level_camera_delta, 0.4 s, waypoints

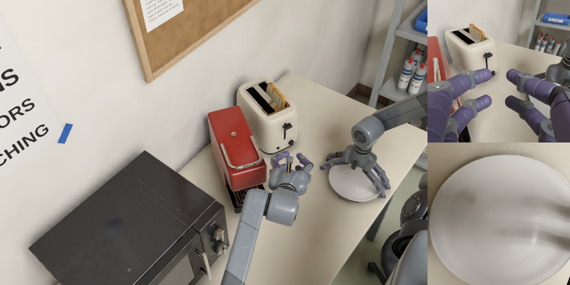R 406 1292 898, 0 100 0, 81 0 -59, 151, tips 22 -114 156, 22 116 158, -22 116 159, -22 -116 158. L 154 1045 804, 22 41 89, 97 0 -24, 20, tips 22 19 176, 22 -20 176, -22 -20 176, -22 20 176. Camera 1301, -7 75 65, 100 9 0

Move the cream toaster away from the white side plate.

R493499505501498500500t500500500i500500501m500500500r500500500 L501500500500500500499i500500500m500501500r500500500
